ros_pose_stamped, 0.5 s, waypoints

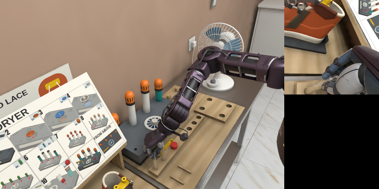R 504 -18 117, 0 1 -100, 84 54 1, 3, tips 12 31 105, 21 45 105, 5 48 105, -8 34 50, -17 33 45. Base. Camera 322 514 794, 30 -77 -57, -95 -31 -8
pose: {position: {x: 0.5036, y: -0.0178, z: 0.1172}, orientation: {x: 0.480, y: 0.877, z: 0.004, w: 0.000}}
gripper: {position: 0.0033}
thumb: {thumb_x: 0.0123, thumb_y: 0.0308, thumb_z: 0.1046}
index: {index_x: 0.0205, index_y: 0.0453, index_z: 0.1053}
middle: {middle_x: 0.0054, middle_y: 0.0482, middle_z: 0.1054}
ring: {ring_x: -0.0079, ring_y: 0.0337, ring_z: 0.0503}
little: {little_x: -0.0174, little_y: 0.0329, little_z: 0.0454}
base: {forward: 0.0000, left: 0.0000, turn_left: 0.000}

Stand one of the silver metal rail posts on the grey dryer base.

pose: {position: {x: 0.5193, y: -0.0270, z: 0.1699}, orientation: {x: 0.525, y: 0.851, z: 0.021, w: 0.020}}
gripper: {position: 0.0000}
thumb: {thumb_x: 0.0144, thumb_y: 0.0431, thumb_z: 0.1003}
index: {index_x: 0.0180, index_y: 0.0386, index_z: 0.1028}
middle: {middle_x: 0.0050, middle_y: 0.0430, middle_z: 0.1032}
ring: {ring_x: -0.0088, ring_y: 0.0346, ring_z: 0.0476}
little: {little_x: -0.0174, little_y: 0.0339, little_z: 0.0438}
base: {forward: -0.0001, left: -0.0001, turn_left: 0.000}
